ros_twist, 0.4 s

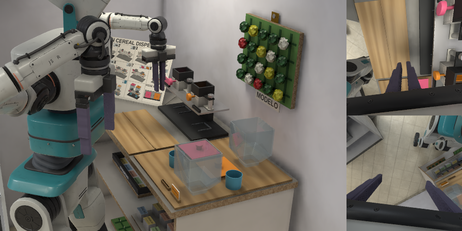R 301 -346 380, 0 0 -100, 0 100 0, 128. L 202 479 200, 4 -4 -100, 74 68 0, 14. Base. Camera 752 -1325 908, -24 88 -40, 96 27 2

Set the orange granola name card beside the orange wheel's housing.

right_twist: {linear: {x: 0.000, y: 0.000, z: 0.000}, angular: {x: 0.00, y: 0.00, z: 0.00}}
right_gripper: {position: 0.128}
left_twist: {linear: {x: 0.145, y: -0.161, z: -0.031}, angular: {x: 0.19, y: 0.16, z: 0.06}}
left_gripper: {position: 0.014}
cmd_vel: {linear: {x: 0.000, y: 0.000}, angular: {z: 0.000}}
